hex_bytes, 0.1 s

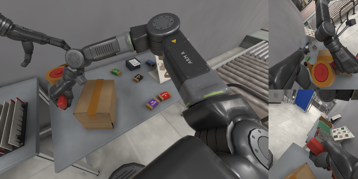R -290 394 269, -4 100 -8, -86 -7 -50, 0, tips 31 60 109, 20 44 115, 6 32 77, -8 26 75, -24 27 74. L -347 242 389, 0 100 0, -80 0 -61, 96, tips 15 36 107, 21 -129 107, 4 -130 109, -13 -130 105, -31 -125 84. Base. Head -32 46. Camera 671, 1 73 68, 100 -1 0

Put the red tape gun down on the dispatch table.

7FC805803800800800FFF8008008008008008008008008008008008008008008007F08168BB800800800000800800800800800800800800800800800800800800800800800800800800
